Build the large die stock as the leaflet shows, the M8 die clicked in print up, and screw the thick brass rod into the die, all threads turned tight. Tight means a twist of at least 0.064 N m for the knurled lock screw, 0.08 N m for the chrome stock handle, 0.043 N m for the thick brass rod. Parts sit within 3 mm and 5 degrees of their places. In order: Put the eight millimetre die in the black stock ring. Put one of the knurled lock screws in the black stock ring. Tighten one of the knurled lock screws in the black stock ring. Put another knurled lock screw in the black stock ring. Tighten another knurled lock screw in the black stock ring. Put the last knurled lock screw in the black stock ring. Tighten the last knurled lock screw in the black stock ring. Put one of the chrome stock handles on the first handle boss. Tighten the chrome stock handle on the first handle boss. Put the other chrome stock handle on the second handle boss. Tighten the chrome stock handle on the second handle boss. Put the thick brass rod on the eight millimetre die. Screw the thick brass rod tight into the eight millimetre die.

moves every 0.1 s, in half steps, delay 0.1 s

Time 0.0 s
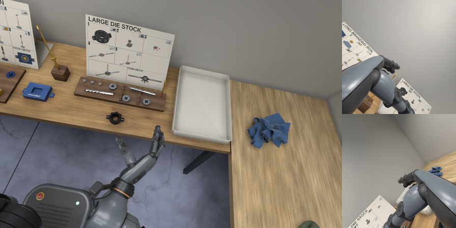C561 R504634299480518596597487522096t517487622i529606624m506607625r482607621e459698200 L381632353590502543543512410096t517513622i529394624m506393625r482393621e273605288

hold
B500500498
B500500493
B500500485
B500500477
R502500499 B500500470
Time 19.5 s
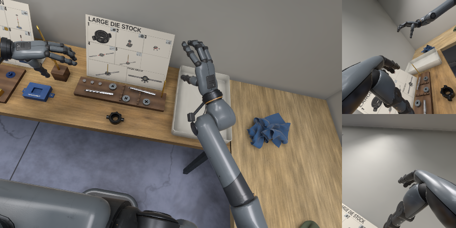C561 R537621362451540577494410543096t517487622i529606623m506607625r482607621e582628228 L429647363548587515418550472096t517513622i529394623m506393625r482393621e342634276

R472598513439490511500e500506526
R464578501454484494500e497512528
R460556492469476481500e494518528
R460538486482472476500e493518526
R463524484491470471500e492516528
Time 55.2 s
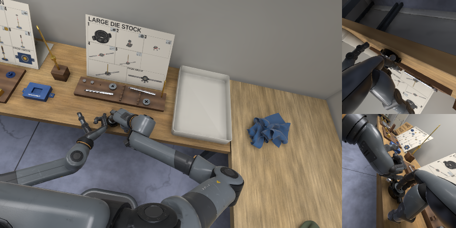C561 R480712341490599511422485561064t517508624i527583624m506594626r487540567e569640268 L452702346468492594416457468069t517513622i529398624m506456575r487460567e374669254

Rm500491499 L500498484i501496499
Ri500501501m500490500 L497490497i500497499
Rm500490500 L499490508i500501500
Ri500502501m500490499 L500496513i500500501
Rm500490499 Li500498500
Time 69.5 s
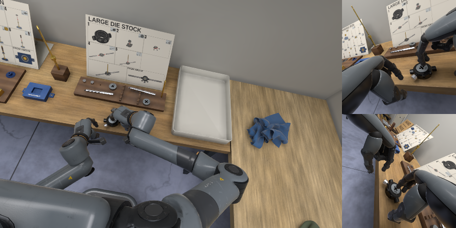C561 R481707341493599509422489562061t517508624i527585625m506585625r487540567e571636269 L457708332529592525545510411014t517475623i525433625m506456575r487460566e392672232

L517516530508480457500e505502503
L516520523506488472500e500504513
L514522517501494486500e490504529
L511522514t500497500i500503500e494504528
L506514508t500492500i500505500
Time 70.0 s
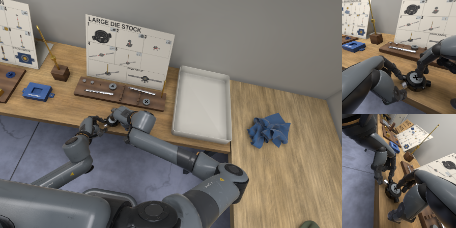C561 R481707341493599509422489562061t517508624i527585625m506585625r487540567e571636269 L462712339550580534558499419014t517475623i525433625m506456575r487460566e390673236

L501506502t500490500i500504500
Lt500496500i500504500
Lt500501500i500503500
Lt501492497i499509497m500500499r500500499
Lt502481494i499517493m500500497r500500497
Lt503473490i498523489
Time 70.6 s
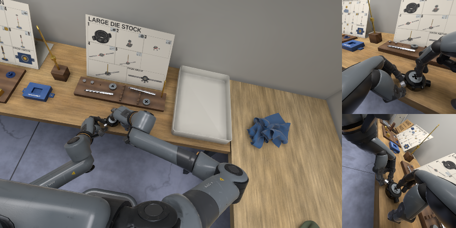C561 R481707341493599509422489562061t517508624i527585625m506585625r487540567e571636269 L463714340550580534558499419005t517469623i525440625m506456574r487460566e391673238

Lt503475490m500500497r500500497
Lt503475490i498523489m500500497r500500497
Lt504477491m500500497
Li498524489m500500497r500500497
Lt506478492m500500497r500500497
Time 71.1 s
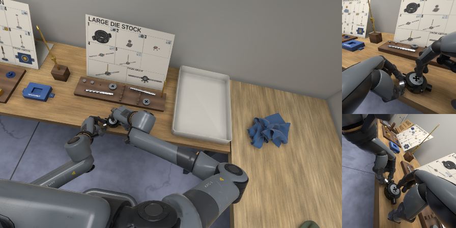C561 R481707341493599509422489562061t517508624i527585625m506585625r487540567e571636269 L462714340550580534558499419001t514465622i525440624m506456569r487460561e391673238

hold
Lm500500497r500499498
L501500502500504500500
R503500500 L498500504500508500500
R506500501 L498500507500510500500m500499498r500499499
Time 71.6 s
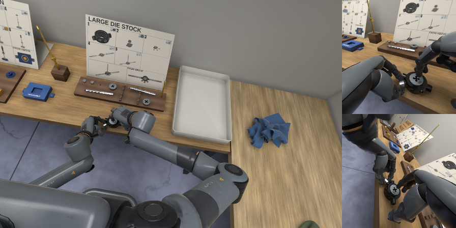C561 R481707341493599509422489562061t517508624i527585625m506585625r487540567e571636269 L463714340550580533557499418001t515465623i525440624m506456565r487459558e390673238

R506500501 L498500510500512500500
R504500502 L497500513500516500500
R504500502 L496500517500520500500
R506500501 L497500518500524500500t508478492r500499499
R506500501 L498500520500524500500
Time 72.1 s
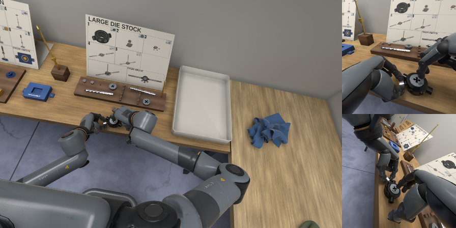C561 R483707341493599509422489562061t517508624i527585625m506585625r487540567e571635269 L462714343555580526543499410001t514465622i525440624m506455564r487458557e385673242

R504500502 L500500518500522500500e465490539
R504500502 L500500518500520500500e468490540
R504500502 L503500516500516500500e475490533
R506500501 L503500513500514500500
R506500501 L502500509500510500500
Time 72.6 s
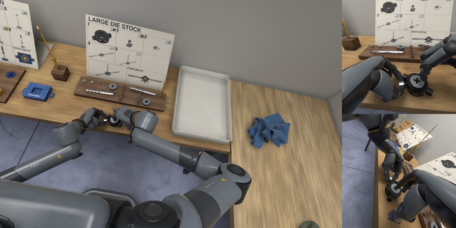C561 R484707341493599509422489562061t517508624i527585625m506585625r487540567e572634269 L463714347559580515525499403001t514465623i525441624m506455564r486457556e376670252

L501500507500508500500
R503500500 Lt509478491
Lt507484495i499517493
Lt502495499i500505499
Lt500501500i500499500
Lt500501500i500499500
Lt500502500i500498500
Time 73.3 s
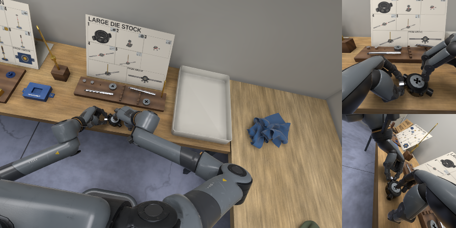C561 R485707341493599509422489562061t517508624i527585625m506585625r487540567e572634268 L463714348559580512520499402003t514467623i525439625m506455564r486457556e374669256

Lt500502500i500498500
Lt501506500i500495500m500501502r500501502
Lt502506500m500500506r500501505
Lt502505500m500500506r500501505
Lt502502501i500497501m500500506r500501505
L498496501i500496501m500500505r500501505
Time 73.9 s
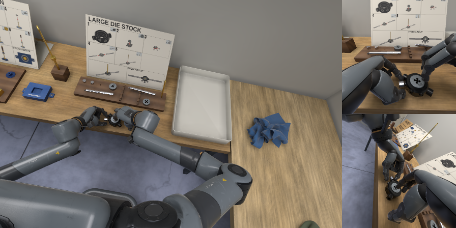C561 R485707341493599509422489562061t517508624i527585625m506585625r487540567e572634268 L463714348559580512521499402011t515473623i525435624m506456568r487458560e374669256

L487484500m500501505r500501505
L480476498t501500500i500497500
L486484499i500499500
Li500501500
hold
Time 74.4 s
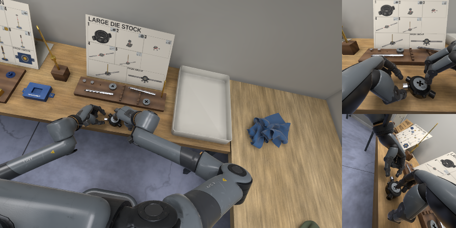C561 R484707341493599509422489562061t517508624i527585625m506585625r487540567e572634268 L460710348559580512521499402014t517474624i525432625m506457575r487459566e371668255

hold
hold
hold
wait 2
L499498498
L500496497
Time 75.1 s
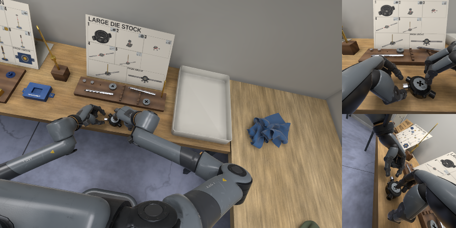C561 R485707341493599509422489562061t517508624i527585625m506585625r487540567e572634268 L460710348559580512521499402013t517474624i525433625m506457575r487459566e371668255

hold
L499500498
hold
hold
R500492500
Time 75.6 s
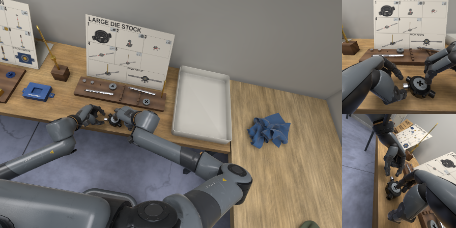C561 R485707341493599509422489562061t517508624i527585625m506585625r487540567e572634268 L460710348559580512521499402013t517474624i525433625m506457575r487459566e370667255

R500480500
R496480501
R493488501
R487504503
R481518505499500498500
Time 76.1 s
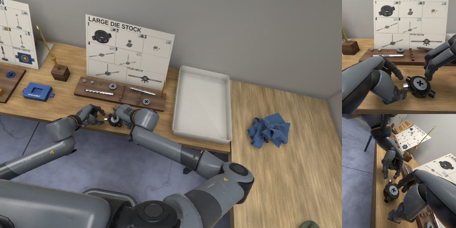C561 R483703342493599509422489562061t517508624i527585625m506585625r487540567e573632269 L460710348559580512521499402013t517474624i525433625m506457575r487459566e370667255

R485520504
hold
R499502498
hold
hold
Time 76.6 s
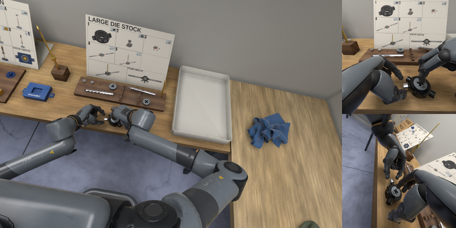C561 R481707342494599508422490562061t517508624i527585625m506585625r487540567e570635270 L460710348559580512521499402013t517474624i525433625m506457575r487459566e370667255

hold
R498514501
R500526503
R501526502
R500520500
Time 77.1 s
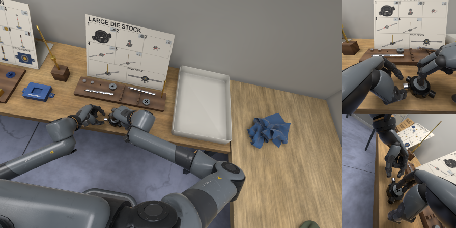C561 R481710343494600508422490562061t517508624i527585625m506585625r487540567e569637270 L460710348559580512521499402013t517474624i525433625m506457575r487459566e370667255

R500518500
R502518499
Ri500501500
R502518499497502497500
hold
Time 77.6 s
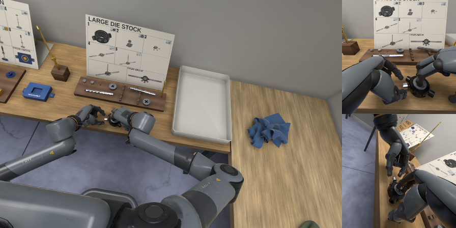C561 R481712343492599510422488562060t517508624i527584625m506584624r487540567e569639270 L460710347559580512521500402013t517474624i525433625m506457575r487459566e370667255

hold
R502520499m500502501 L487490503497500500500
R502522499 L475480505490498500500
Ri500502500 L482488510472496500500
L499502514453496500500e490484576
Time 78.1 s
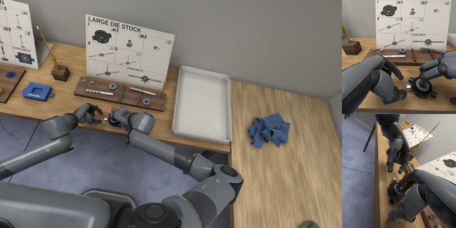C561 R481712343492599510422487562059t517508624i527584625m506584624r487540567e568639269 L457707347559580508522493403013t517474624i525433625m506457575r487459566e368666256

L507508515443498500500
Rm500503501 L507508515439496501500
L507508512440496503500
Ri500503501 L509508511446498500500
L509512511462498501500
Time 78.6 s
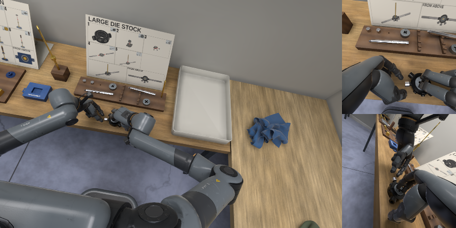C561 R481712343492599511422487562059t517508624i527584624m506584624r487540567e569640269 L459709348559574468524445420013t517474624i525433625m506457575r487459566e370663276

Rm500504501 L511516507477500501500
Ri500504500 L514522504490500500500
R502522499 L514524504
L508516504
hold
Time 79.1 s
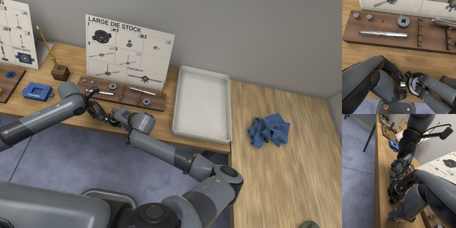C561 R481712343491599510422487562060t517508624i527584625m506585624r487540567e569640269 L462714348559568457524434429012t517474624i525434625m506457575r487459566e377663284

Li500498500
hold
Li500497500
Ri500504500
L497502503t500503500i501494501
L485490504500502503500t500509500i501487501
L475478505504508507500t500514500i502480500
Ri500504501m500503502 L476476509511522520500t500517500i502478499
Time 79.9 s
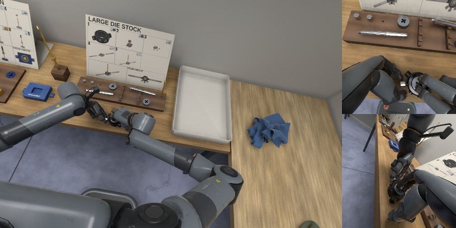C561 R481712342491599510422487562060t517508624i527585624m506585624r487540567e569640269 L461713348558569457525434429017t517477624i526430625m506457575r487459566e376662284

L480484511518538532500t500518500i502484499
L483488511522546539500t500518500i501487500
Rm500504501 L483488511523546541500t500518499i501488500
L484490508523546541500t500515498i501489499e499468543
L482492507523546541500i501493499
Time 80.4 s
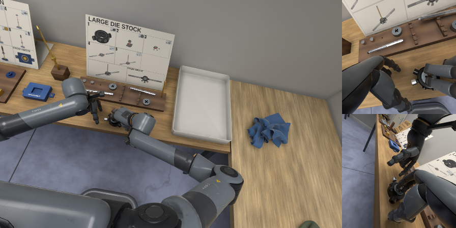C561 R481712342491599511422487562060t517508624i527584625m506585625r487540567e569640269 L455708350520589458514455412058t517504624i528402625m506457575r487459566e374656293

L482492507523548541500
Ri500505500 L485492504522548542500
L488494505523546541500
Ri501505500 L490494503523546541500
Ri501505499 L491496502523548541500
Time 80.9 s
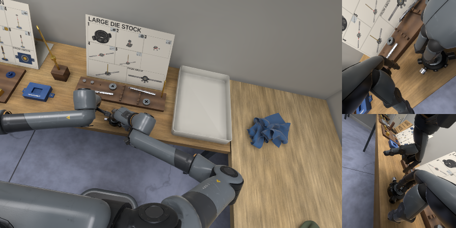C561 R481712342491599511422487562060t517508624i527585625m506585625r487540567e569639269 L449706351469594483485477404070t517513622i529395624m506457575r487459566e374649301

L494496502523548541500
L497496503523546541500e508478525
L498498501523546541500
Ri500498500 L502498499523546541500
Ri500496500 L504498499524546542500
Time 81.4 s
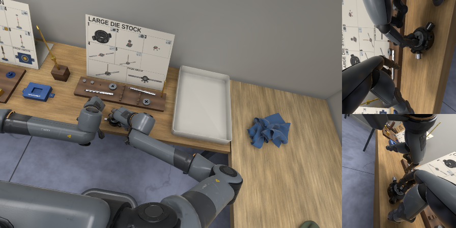C561 R480712343492599511422487562062t517508624i527589624m506584623r487540567e568640269 L446703352437573526449486415071t517513622i529395624m506457575r487459566e376643307

Rm500505502 L504498499523546541500
Ri500496501 L507500499523546541500e511478520
Ri500496501m500506503 L507500499523546541500
Ri500495501 L508498501523546541500
L507498499523546541500
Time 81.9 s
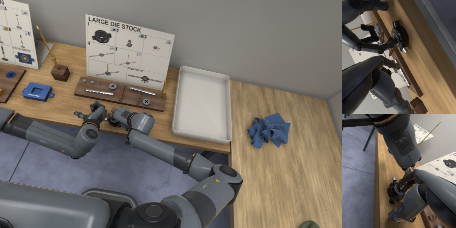C561 R480712343492599511422487562061t517508624i527588625m506584624r487540567e568640269 L448701352437535569423478440071t517513622i529395624m506457575r487459566e379638312

Ri499494500m500507503 L506500501523546541500
L504500502522544539500e507470521
Ri499494500 L507500505519540536500
L515508506512526524500
Rm500508502 L521520503505510509500
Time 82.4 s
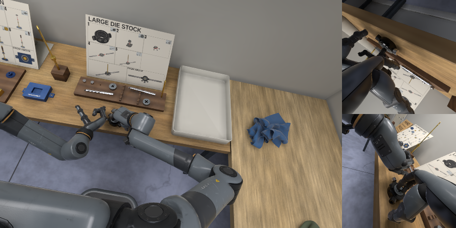C561 R480712343492599511423487562060t517508624i527585625m506584625r487540567e568640269 L451699353467497594415457469071t517513622i529395624m506457575r487459566e380632317

Ri500495500m500509502 L515530506
L505532509
Rm500509502 L499522506
Rm500509502 L498516494i500497499
L498514476
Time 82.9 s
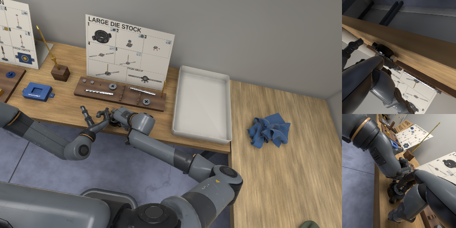C561 R481712343492599511423487562060t517508624i527585625m506584625r487540567e568640269 L454703354471493595415456471069t517513622i529398625m506457575r487459566e384635316

L498514457i500495498
Ri500496499 L498514447i500494498e505514493
Rm500507501 L499510452
L499500470i501491497
L498488488i501491497
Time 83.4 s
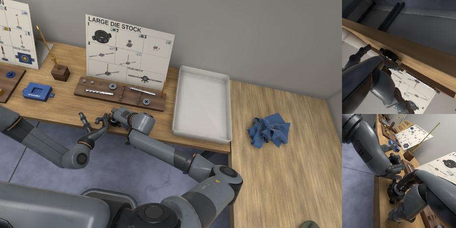C561 R480712343492599511423487562060t517508624i527583624m506587625r487540567e568640269 L454703345470493595415457470069t517513622i529399625m506457575r487459566e384638315

Rm500506501 L499486506
Ri500498501 L500490518i500499500
Rm500505502 L499498543i500503501
Ri500499501 L497506565
L498518554e506490508
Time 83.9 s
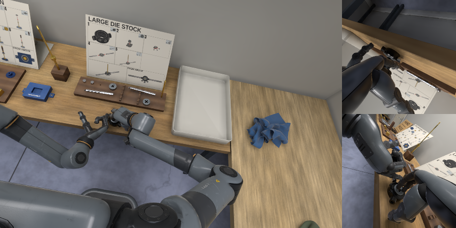C561 R480712343492599511423487562060t517508624i527583624m506587625r487540567e568640269 L454701347471493595415455471072t517513622i529392623m506457575r487459566e383635316

Rm500504501 L499528524
Rm500504501 L501522504
Ri500500501 L498516494
Rm500502501 L498514476
Ri500501500 L499514454i500496499
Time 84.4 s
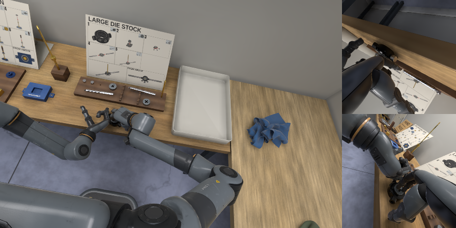C561 R481712343492599511423487562061t517508624i527584625m506587625r487540567e568640269 L454703354471493595415456471069t517513622i529398625m506457575r487459566e384635316

L498514444i500495498
Rm500501500 L499512449
Ri500502500 L500500469i501493497e503502500
Rm500499500 L500488487i501490496
L501484504498502504500i501492497
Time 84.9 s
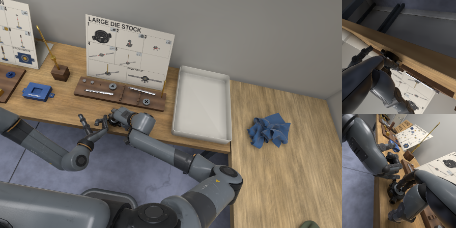C561 R480712343491599511422487562061t517508624i527583624m506588625r487540567e569640269 L454703343470493595415456471069t517513622i529398624m506457575r487459566e384638315

Ri500503500m500498500 L499490511i500499500
L499498508i500502502
Rm500497500
Ri500504501 Li499503501
Rm500496501
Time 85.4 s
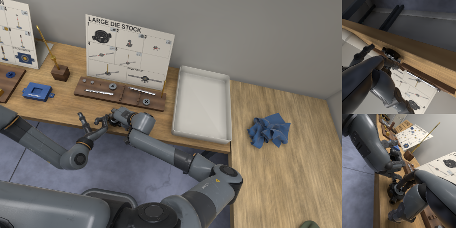C561 R480712343491599510422487562061t517508624i527583624m506588625r487540567e569640269 L454701344471493596415455472072t517513622i529393623m506457575r487459566e383636316

Ri500505501m500496500
Rm500495500
hold
Ri501506501
Rm500495500 L498504504
Ri501507500 L498504507
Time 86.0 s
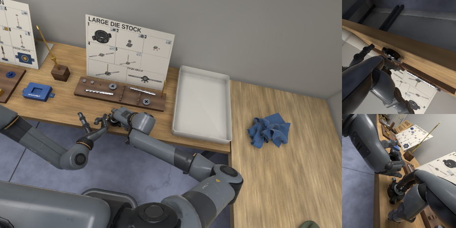C561 R480712343491599510422487562059t517508624i527583625m506585625r487540567e569640269 L454701344471493596416455472069t517513622i529399625m506457575r487459566e383636316

hold
hold
hold
Ri501508500m500498500
L491496502499498498500t500495502i500503500
L478486502496494495500t500489502i499509500
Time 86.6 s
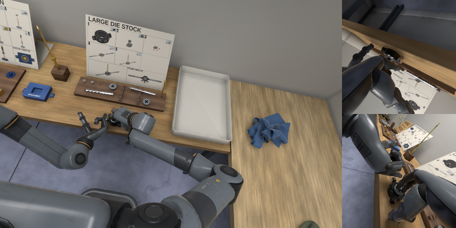C561 R481712343491599510422487562059t517508624i527584625m506584625r487540567e569640269 L454701344471493596416455472069t517513622i529399625m506457575r487459566e383636316

L475486505491484486500i499509500
Rm500498500 L484496508484468471500t500489500i499507498
Ri501508499 L492504509479458463500t500490500i499507499
Ri501509499 L495506509478456461500t500490500i499510500e497522484
L493506511477454459500t500488500i499512500e499520486
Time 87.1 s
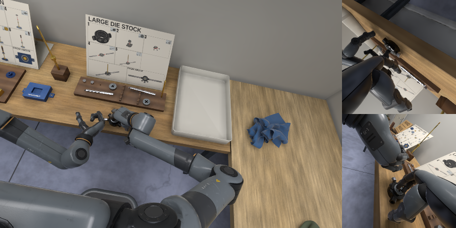C561 R481712343491599510422487562060t517508624i527584625m506585625r487540567e569640269 L449699345451511587416467457048t517498624i527411625m506457575r487459566e379637313

Ri500502500 L492504509477454459500t500489500i499511500
Ri499495501m500500502 L492504509478456461500t500491500i499512500
Ri499493501m500501502 L493504511478456461500t500492500i499511500
L495504509477454459500t500493500i500506500
Ri499493500m500502502 L496506511477454459500t500492500i500504500
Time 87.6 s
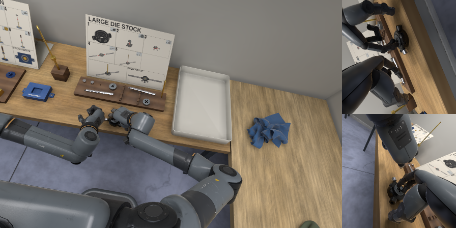C561 R480712343492599511422487562062t517508624i528590625m506583623r487540567e568640269 L446702346432551553432484428024t517483624i526429625m506457575r487459566e377643308

Ri499492500m500502503 L497506513477456459500t500499499i500505499e493512485
Ri499492500m500503503 L499506511478456461500t501491498i499513497m500500498r500500498
Ri499492500 L500506510478456461500t500497500i500499500m500499500r500500501
Ri499493500m500504503 L504508507475456461500t500492499i499504499m500500499r500500499
L506508508475454461500t499501501i500493502m500500501r500500501
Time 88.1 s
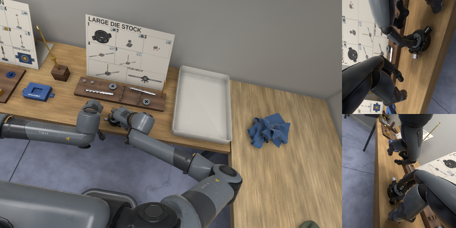C561 R480712343492599511422487562060t517508624i527586625m506583624r487540567e568640269 L446704347445583509463486408009t517474623i525440623m506456574r487459566e374647302

Rm500505502 L508508509478454461500i500496501m500500501
L508510509478454461500
Rm500506502 L511510507478454461500e498518478
L515510506478456461500
Ri500497500m500506502 L515512506477456459500
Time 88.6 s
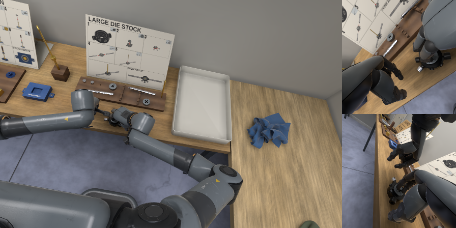C561 R480712343492599511422487562059t517508624i527584625m506583625r487540567e568640269 L450706347484595472497471404014t517474624i525433625m506456575r487459566e374653296

Rm500507502 L515514506477454459500
L517514504478454461500
Rm500507502 L517514502478454461500
Rm500508502 L516516500478456461500
L516516500480462467500
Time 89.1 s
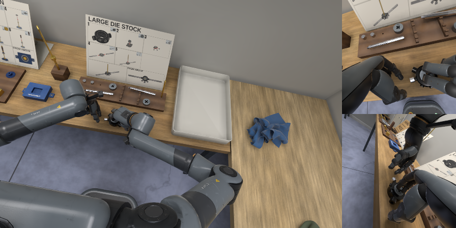C561 R480712343492599511422487562059t517508624i527584625m506584624r487540567e568640269 L456709347536582456521446418014t517475624i525433625m506456575r487459566e375660287

Ri500497500 L517518502487474477500
Rm500508502 L515522503493486488500
Rm500509501 L517526504
L514524504
Ri500497500 L507512502500500500500i500499500
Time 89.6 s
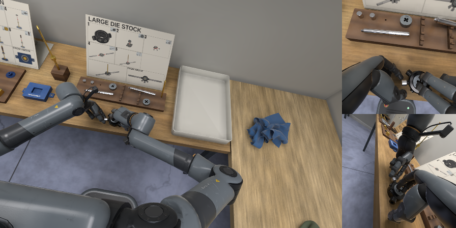C561 R480712343492599511422487562059t517508624i527585625m506584624r487540567e568640269 L462713347560568457526433430013t517475624i525434625m506456575r487459566e378665281

Rm500509502 Li500496501
Li500494501
hold
Li500493501
Li500492501
L500508503t500496499i500498500
L499508506t501487497i499508498m500500498r500500499
